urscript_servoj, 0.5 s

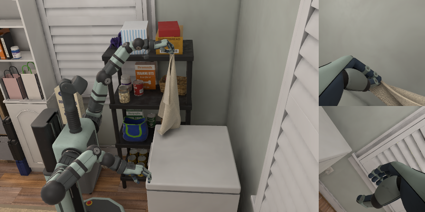R joints 155 66 62 137 72 14 -28, 459 -260 186, 38 -5 -93, 92 9 37, 44, tips 12 11 105, 17 68 105, 4 68 105, -10 68 102. L joints 164 3 -43 41 -40 -32 16, 570 362 594, 68 26 -69, -72 6 -69, 0, tips 12 -36 105, 19 -38 104, 3 -43 106, -11 -38 102. Torso joints 585. Camera 641 -1144 1127, -9 85 -51, 100 9 -3
servoj([2.7009, 1.1561, 1.0876, 2.3941, 1.2524, 0.2513, -0.4835]) # right
rq_move(116) # right
set_thumb([0.012, 0.011, 0.105]) # right
set_index([0.017, 0.068, 0.105]) # right
set_middle([0.004, 0.068, 0.105]) # right
set_ring([-0.010, 0.068, 0.102]) # right
servoj([2.8614, 0.0553, -0.7504, 0.7123, -0.7022, -0.5513, 0.2777]) # left
rq_move(255) # left
set_thumb([0.012, -0.036, 0.105]) # left
set_index([0.019, -0.038, 0.104]) # left
set_middle([0.003, -0.043, 0.106]) # left
set_ring([-0.011, -0.038, 0.102]) # left
set_torso([0.585])

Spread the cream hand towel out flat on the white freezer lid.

servoj([2.7016, 1.1580, 1.0874, 2.3943, 1.2527, 0.2510, -0.4849]) # right
set_middle([0.004, 0.067, 0.105]) # right
servoj([2.8733, 0.0655, -0.6861, 0.7973, -0.7773, -0.4758, 0.2715]) # left
set_thumb([0.015, -0.057, 0.095]) # left
set_index([0.016, -0.029, 0.099]) # left
set_middle([0.004, -0.034, 0.102]) # left
set_ring([-0.011, -0.039, 0.102]) # left
